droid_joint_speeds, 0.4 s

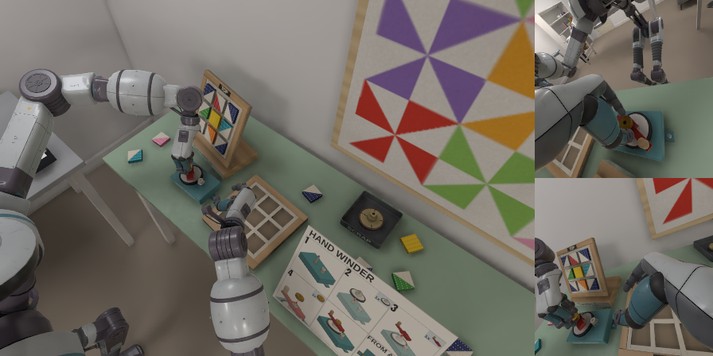R joints 87 41 -41 122 59 -61 82, 713 17 180, -3 82 -57, 100 3 0, 28, tips 21 24 153, 22 91 155, 9 54 92. L joints -32 131 64 91 140 -89 -104, 687 258 106, 0 1 -100, 74 68 1, 19, tips 22 -31 153, 23 -85 155, 9 -55 87. Torso joints 292. Base. Camera 474 -546 1099, 33 47 -81, 80 -60 -2

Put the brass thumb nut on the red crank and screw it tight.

[0.00, 0.00, 0.00, 0.00, 0.00, 0.00, 0.00, 0.77, 0.000, 0.000, 0.000, 0.000, 0.000, 0.000, 0.000, 0.000, 0.000, 0.34, -0.42, -0.31, 0.51, -0.25, 1.20, 1.72, 0.84, 0.000, 0.000, 0.000, 0.000, 0.000, 0.000, -0.001, 0.000, 0.006, 0.000, 0.000, 0.000, 0.000]
